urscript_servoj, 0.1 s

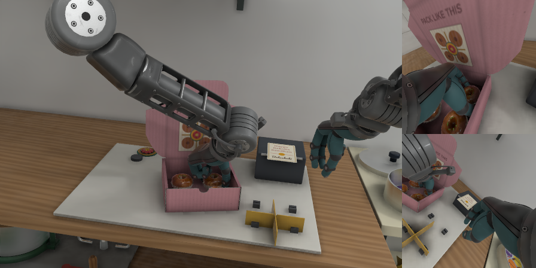R joints -66 20 -11 120 -165 10 163, 108 -167 129, 8 9 -99, 90 42 11, 16, tips 15 31 124, 24 62 125, 6 62 125, -10 40 66. L joints -29 6 -49 82 118 76 -32, 152 75 27, 29 -11 -95, -36 -93 0, 34, tips 15 -11 124, 15 -76 125, 6 -44 68, -10 -41 61. Torso joints 678. Base. Camera -695 -104 497, 90 23 -38, 27 -96 5
servoj([-1.1562, 0.3427, -0.1959, 2.0938, -2.8787, 0.1673, 2.8462]) # right
rq_move(212) # right
set_thumb([0.015, 0.031, 0.124]) # right
set_index([0.024, 0.062, 0.125]) # right
set_middle([0.006, 0.062, 0.125]) # right
set_ring([-0.010, 0.040, 0.066]) # right
servoj([-0.5076, 0.0980, -0.8620, 1.4321, 2.0654, 1.3302, -0.5500]) # left
rq_move(165) # left
set_thumb([0.015, -0.011, 0.124]) # left
set_index([0.015, -0.076, 0.125]) # left
set_middle([0.006, -0.044, 0.068]) # left
set_ring([-0.010, -0.041, 0.061]) # left
set_torso([0.678])
set_base([0.000, 0.000, 0.0000])

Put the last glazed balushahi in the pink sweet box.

set_index([0.024, 0.063, 0.125]) # right
set_middle([0.006, 0.063, 0.125]) # right
set_ring([-0.010, 0.040, 0.065]) # right
servoj([-0.5478, 0.1237, -0.8662, 1.5307, 2.0593, 1.3590, -0.5992]) # left
rq_move(156) # left
set_thumb([0.015, -0.010, 0.124]) # left
set_index([0.015, -0.081, 0.125]) # left
set_middle([0.006, -0.044, 0.069]) # left
set_base([0.000, 0.000, 0.0002])
